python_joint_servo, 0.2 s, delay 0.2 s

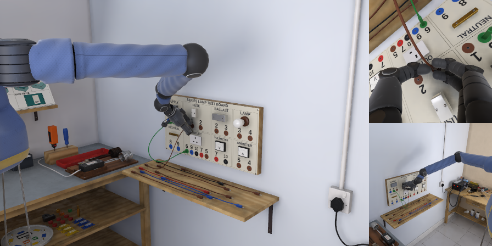R joints 90 51 -111 92 -35 -44 87, 1014 -465 1077, 74 -27 -61, 64 57 52, 2, tips 0 -11 157, 15 12 159, -15 16 159. Torso joints 887. Base. Camera -832 -1059 1577, 92 31 -24, 32 -95 -1
arm.servo_j([1.567, 0.896, -1.940, 1.599, -0.617, -0.775, 1.524])
arm.gripper.move(0.002)
arm.move_thumb(0.000, -0.011, 0.157)
arm.move_index(0.015, 0.012, 0.159)
arm.move_middle(-0.015, 0.016, 0.159)
torso.move(0.887)
base.move(0.000, 0.000, 0.000)

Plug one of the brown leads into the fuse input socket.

arm.servo_j([1.565, 0.890, -1.938, 1.578, -0.613, -0.760, 1.514])
arm.gripper.move(0.000)
arm.move_thumb(0.000, 0.005, 0.148)
arm.move_index(0.015, -0.003, 0.152)
arm.move_middle(-0.015, 0.002, 0.153)
